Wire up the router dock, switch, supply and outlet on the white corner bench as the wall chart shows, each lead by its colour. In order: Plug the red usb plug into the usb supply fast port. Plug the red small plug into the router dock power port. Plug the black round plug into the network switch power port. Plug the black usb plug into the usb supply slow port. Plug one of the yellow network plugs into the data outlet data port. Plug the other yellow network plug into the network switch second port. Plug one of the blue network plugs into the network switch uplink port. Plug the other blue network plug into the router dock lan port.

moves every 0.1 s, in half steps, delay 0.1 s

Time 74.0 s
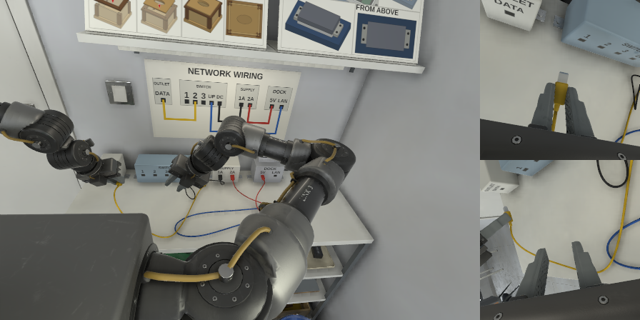C535 R458627385442579521581557509032e558573356 L405640401517585550596475509015e346545353

L415534540489498526500e494526505
L435544539491498523500e508538513
L452550539492498521500e517550517
L469544532494500518500e517548514
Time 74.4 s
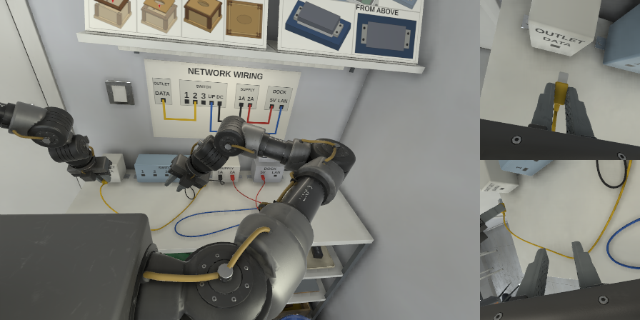C535 R458627385442579521582557509032e557573356 L390648409502590543599492512015e343550353

L479532522496500512500
L489516512
hold
hold
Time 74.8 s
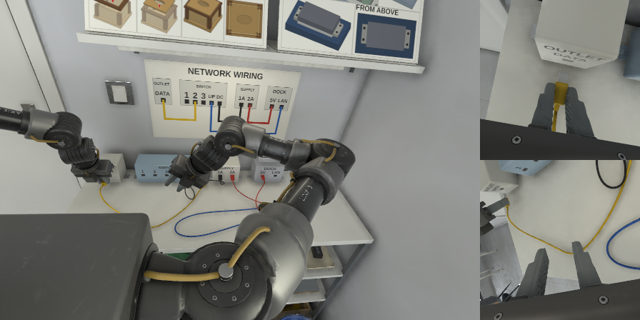C535 R458627385442579521581557509032e557573356 L386654413496591541599499512015e346557356

hold
hold
L499500512499500502500
L501500523498502503500
L501500523
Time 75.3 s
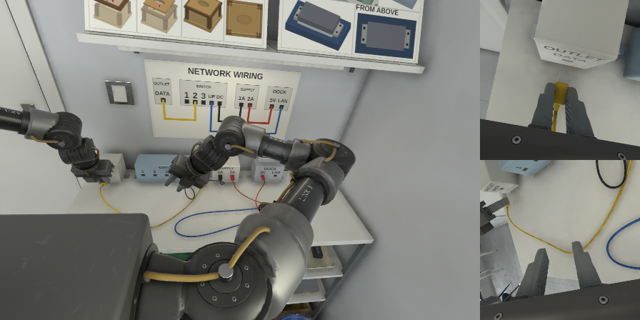C535 R458627385442579521581557509032e557573356 L386654415495591540599500512015e348557356

L500500517
L497500510
L499500509
L499500509
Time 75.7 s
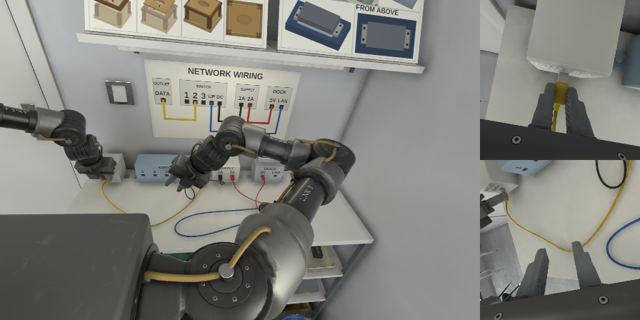C535 R458627385442579521581557509032e557573356 L386654418495592540599501511015e349558357

hold
hold
L498500513
L497500518
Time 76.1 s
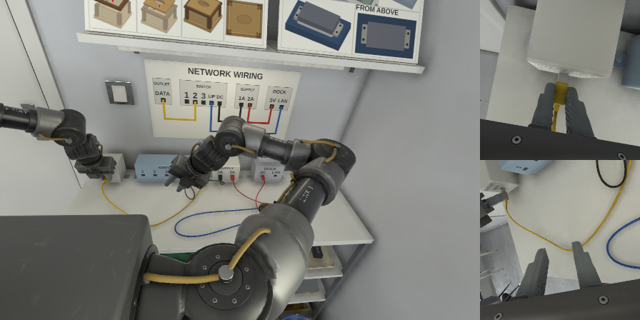C535 R458626385442579521581557509032e557573356 L386653418495592539599501511015e350558357

L496502522
L496502526
L497506525
L498506520
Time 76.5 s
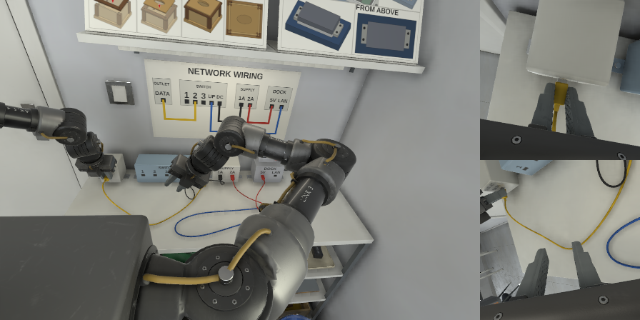C535 R458626385442579521581557509032e557573356 L386653420495592539599501511015e351558357

hold
hold
hold
L500504507
L500504503
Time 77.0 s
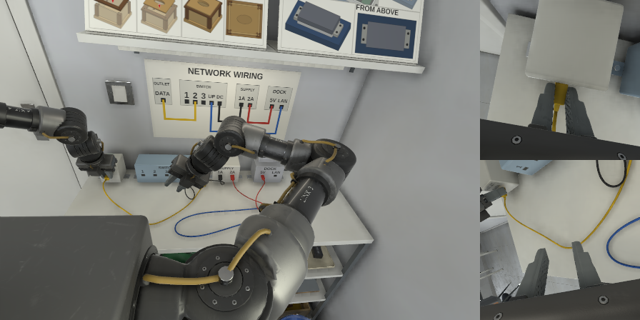C535 R458626385442579521581557509032e557573356 L386653421495592539599501511015e351559357

L500502500500500500500
L501502496
hold
hold
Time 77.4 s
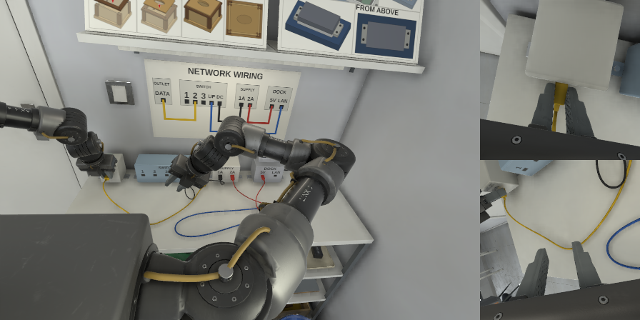C535 R458627385442579521581557509032e558573356 L386653421494591540599501511015e350558357

hold
L502502497497500500516
hold
hold
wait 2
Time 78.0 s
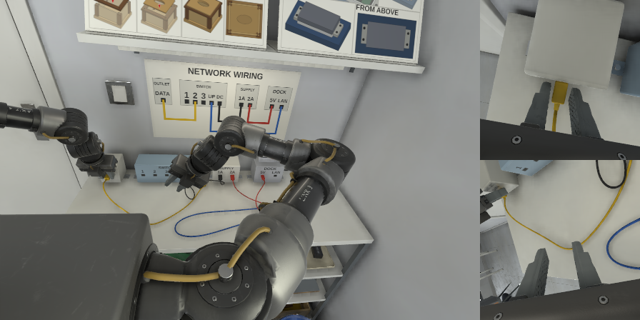C535 R458627385442579521581557509032e557573356 L386653420494592539599501512031e351558357

hold
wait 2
R519524538506510482494 L500482493
R540548575511518464500 L501464481501500498500
R548562594515524454500 L503450465499500492500
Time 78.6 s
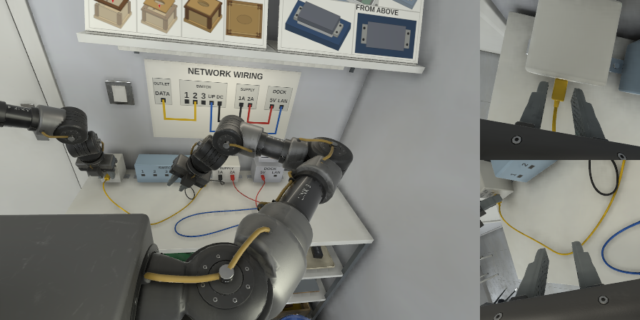C535 R460629390449582525586551507026e556572357 L386651419494592539599502511031e351558357

R550562595515526452500 L506446447497502483500
R551566593513526450500e414486544 L508446430495502472500e412464461
R550566588513526450500e403476543 L512450415495502462500e393474450
R546566577514524453500e400478539 L513454403494502454500e379488438
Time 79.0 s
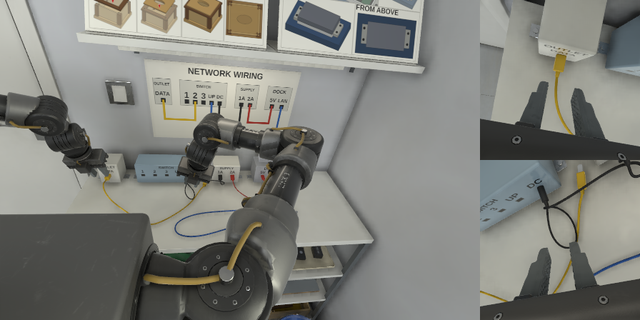C535 R470643408482591538598522495026e542570365 L387641408507592538599488511031e340550352

R538556564512520459500e403482532 L513454399495502452500
R524534539507514476500e437492519 L513454399496502450500
Re469492509 L514454402495504452500
R506500502 L512460415496504460500
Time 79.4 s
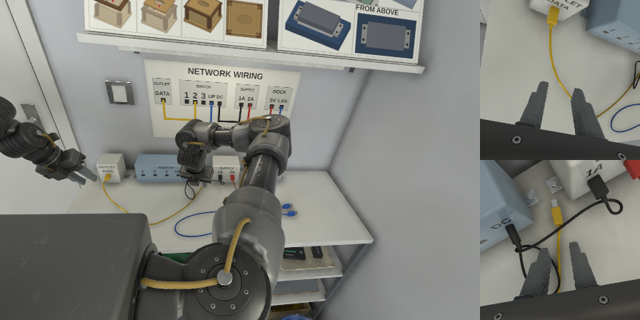C535 R476652419507589544599500485026e526567371 L390632389536586536590458510031e317549339

R503498500501500498500 L511468437498502469500
L507484466498500482500
hold
L501500498
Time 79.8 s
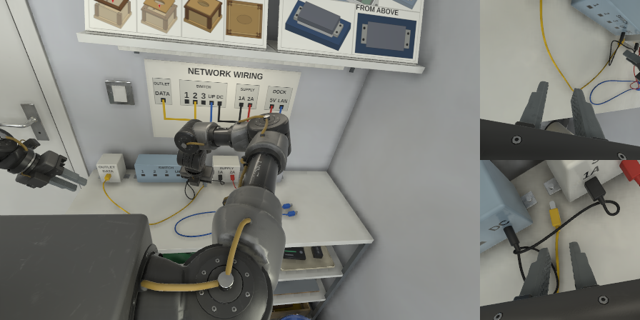C535 R476652419508589545599500484026e524566372 L391627378551579534582443510031e303554328

hold
hold
hold
R500524510488498503500
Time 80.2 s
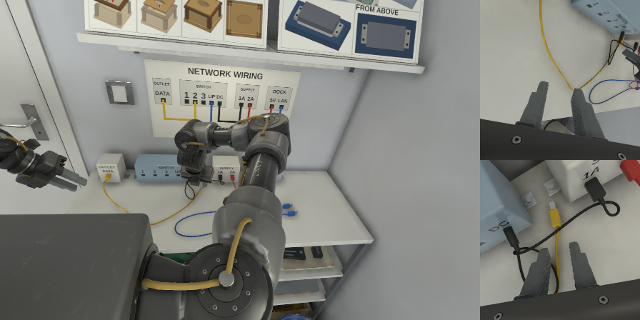C535 R476652419507589545599500484026e524566372 L391627378551579534581443510031e303554328

R502544521478498504500
R506546526480498503500
R504534525489500502500
R503524520
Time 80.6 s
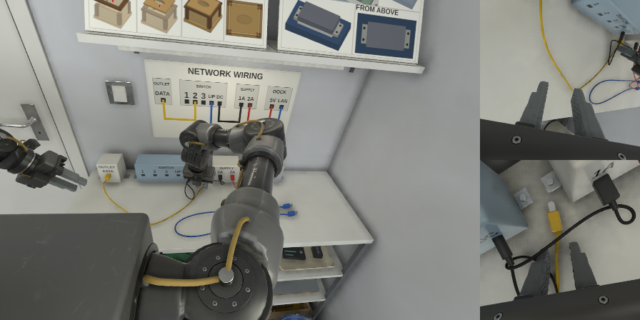C535 R477659423505594535599500485026e523570372 L391627378551579534581443510031e303554327

R502516514
R501510508
hold
hold
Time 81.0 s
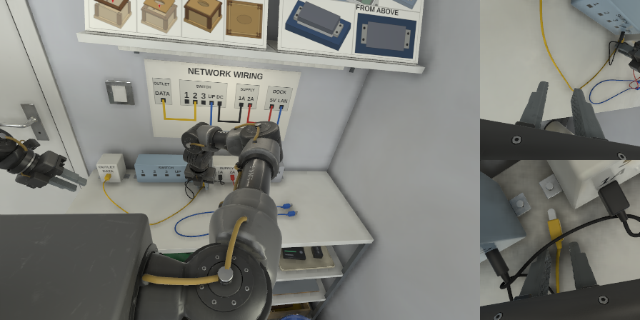C535 R477662426505594534599500485026e521573373 L391627378551579534581443510031e303554328

hold
hold
R500498500500500500475
hold
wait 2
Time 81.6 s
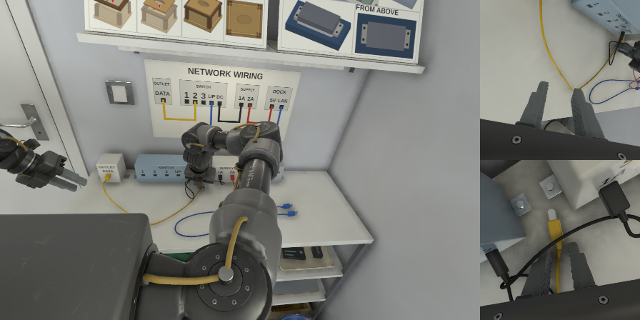C535 R477662426505594534599500485016e521573373 L391627378551579534581443510031e303554328

R501500498
hold
L500500500
hold
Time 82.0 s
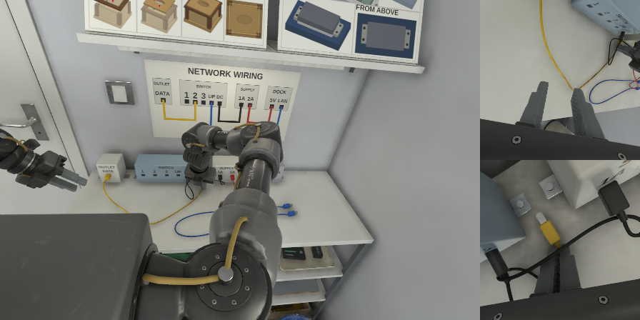C535 R477662426505594534599500485004e521573373 L391627378551579534581443510031e303554328

hold
R503500490 L519498504501500498500
R505500479 L539494508
R509500470 L558490512503498500500
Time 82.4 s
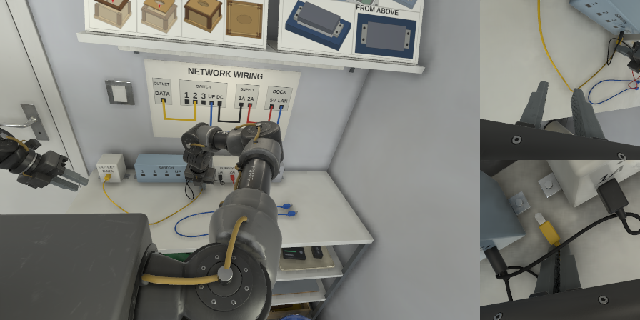C535 R477662425505594534599500485004e521573373 L393627378552578534581442510031e303554328

R511500464 L567488513506496499500
R512500459 L571488514506496499500
R512498459 L569488513506498499500
R510496458 L568488515506498499500e563484543
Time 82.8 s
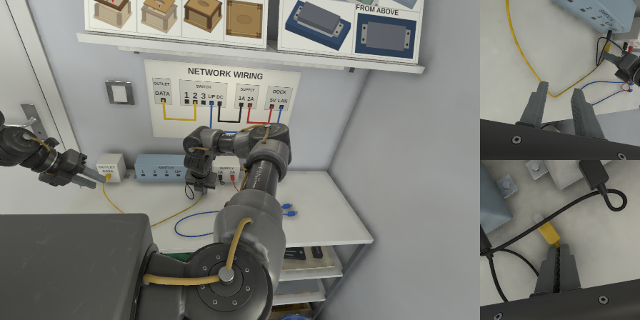C535 R479662417505594534599500485004e526572371 L406624381551577537581442510031e312553337

R511492457 L568488515504496498500e561484539
R513480455 L569488513504496498500e560486536
R510466455500498503500 L571486514504496498500e566486535
R487452456500494520500 L569488513506496499500
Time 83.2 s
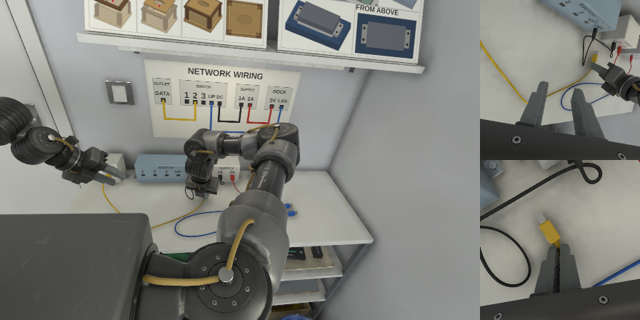C535 R482659409505594534599500485004e531571370 L420622384551576541580441510031e324550345

R463444456500490537500 L569488513506498499500
R447444454500486552500 L569490513506498499500
R439452451500482559500 L571492514504496498500
R436458449502482563500 L569500513504496498500
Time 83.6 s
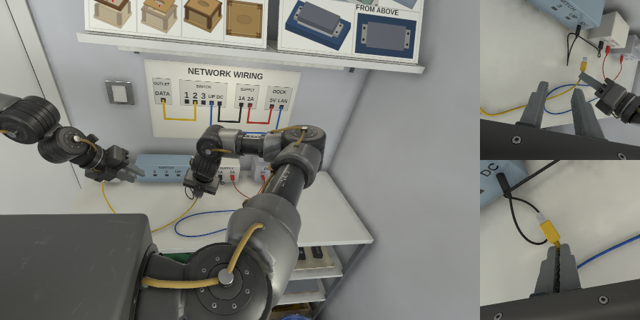C535 R474649400479592534596525492004e544569364 L434620387551574544579440509031e338548351

R437456447501482564500e591544438 L568512512504498498500e570506523
R438454446501482564500e580546437 L561526511
R440452447502482563500 L553538508503500500500
R450460457502486553500 L538540505
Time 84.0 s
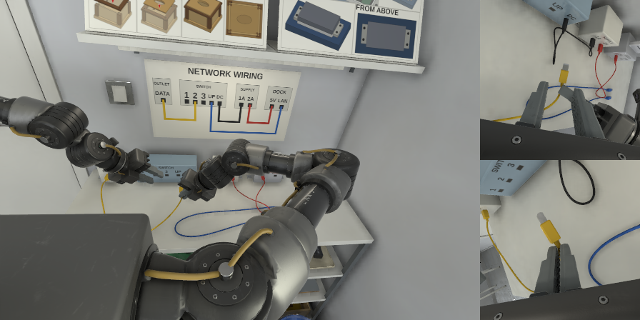C535 R462640389440575529578562503004e561576353 L447623389551573546579439510031e351549355

R463468469501488540500 L525532503
R480482483501494523500 L512518501
R492492494500498510500
hold
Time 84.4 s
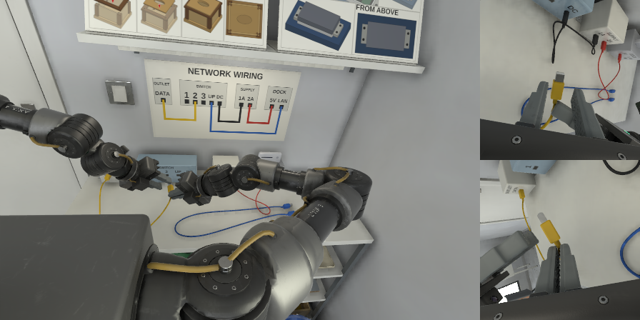C535 R456635384423559525562578507004e568584346 L451629390551572547579439509031e358555358

hold
L500500500
hold
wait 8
L508516499512480511500
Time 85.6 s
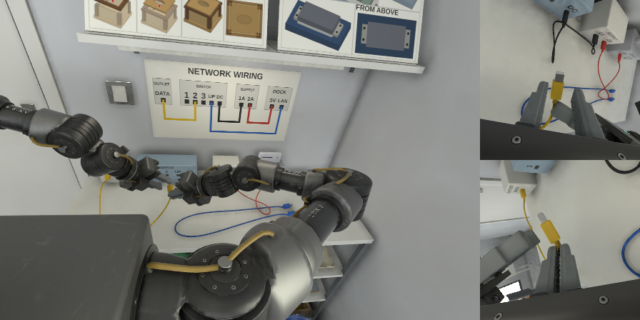C535 R456635384423558525561579507004e569584346 L451629390551572547578439509031e358555358

L514528500522462521500
L522526501522468518500
L518518506513484509500
L505512506
